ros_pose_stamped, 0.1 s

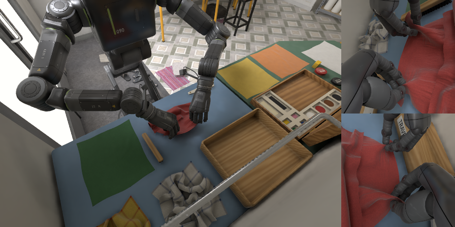R 525 -59 52, 14 0 -99, 57 82 8, 0, tips 16 42 123, 21 57 125, 4 57 124, -13 53 122, -27 55 109. L 533 74 52, 14 1 -99, -57 82 -8, 0, tips 15 -43 122, 21 -57 125, 4 -57 124, -12 -54 122, -28 -56 109. Base. Camera 824 -219 663, -50 28 -82, 52 85 -2
right_pose: {position: {x: 0.5247, y: -0.0593, z: 0.0522}, orientation: {x: 0.300, y: 0.952, z: 0.021, w: 0.065}}
right_gripper: {position: 0.0000}
right_thumb: {thumb_x: 0.0159, thumb_y: 0.0421, thumb_z: 0.1227}
right_index: {index_x: 0.0211, index_y: 0.0565, index_z: 0.1252}
right_middle: {middle_x: 0.0041, middle_y: 0.0571, middle_z: 0.1245}
right_ring: {ring_x: -0.0125, ring_y: 0.0526, ring_z: 0.1215}
right_little: {little_x: -0.0273, little_y: 0.0547, little_z: 0.1095}
left_pose: {position: {x: 0.5328, y: 0.0739, z: 0.0524}, orientation: {x: -0.302, y: 0.951, z: -0.019, w: 0.067}}
left_gripper: {position: 0.0000}
left_thumb: {thumb_x: 0.0154, thumb_y: -0.0434, thumb_z: 0.1218}
left_index: {index_x: 0.0208, index_y: -0.0566, index_z: 0.1246}
left_middle: {middle_x: 0.0044, middle_y: -0.0566, middle_z: 0.1238}
left_ring: {ring_x: -0.0124, ring_y: -0.0542, ring_z: 0.1217}
left_little: {little_x: -0.0278, little_y: -0.0562, little_z: 0.1090}
base: {forward: 0.0000, left: 0.0000, turn_left: 0.000}

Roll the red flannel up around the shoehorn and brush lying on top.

right_pose: {position: {x: 0.5124, y: -0.0593, z: 0.0623}, orientation: {x: 0.299, y: 0.949, z: 0.033, w: 0.098}}
right_gripper: {position: 0.0001}
right_thumb: {thumb_x: 0.0168, thumb_y: 0.0500, thumb_z: 0.1197}
right_index: {index_x: 0.0210, index_y: 0.0505, index_z: 0.1231}
right_middle: {middle_x: 0.0042, middle_y: 0.0543, middle_z: 0.1235}
right_ring: {ring_x: -0.0125, ring_y: 0.0523, ring_z: 0.1215}
right_little: {little_x: -0.0274, little_y: 0.0548, little_z: 0.1095}
left_pose: {position: {x: 0.5204, y: 0.0739, z: 0.0625}, orientation: {x: -0.301, y: 0.948, z: -0.032, w: 0.099}}
left_gripper: {position: 0.0005}
left_thumb: {thumb_x: 0.0164, thumb_y: -0.0481, thumb_z: 0.1206}
left_index: {index_x: 0.0205, index_y: -0.0524, index_z: 0.1233}
left_middle: {middle_x: 0.0044, middle_y: -0.0559, middle_z: 0.1239}
left_ring: {ring_x: -0.0124, ring_y: -0.0538, ring_z: 0.1217}
left_little: {little_x: -0.0277, little_y: -0.0562, little_z: 0.1090}
base: {forward: 0.0002, left: -0.0002, turn_left: 0.000}
